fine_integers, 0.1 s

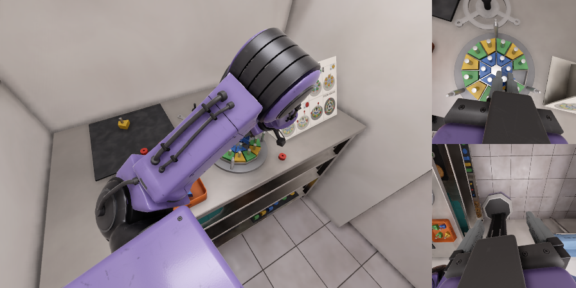R 389 -171 385, 0 0 -100, 0 -100 0, 94. L 525 398 114, 2 57 -82, 100 -4 -1, 11. Base. Head 52 48. Camera 99 61 628, 41 53 -74, 79 -62 0
38853,-17072,38469,-31396,-18,-11,9400,52550,39803,11361,-19204,-18349,-5902,1150,0,0,0,9064,8376

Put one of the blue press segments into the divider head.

38802,-17004,38473,-31399,-13,-5,9400,52637,39740,9447,-19293,-18273,-5929,36,-1,0,5,9055,8373
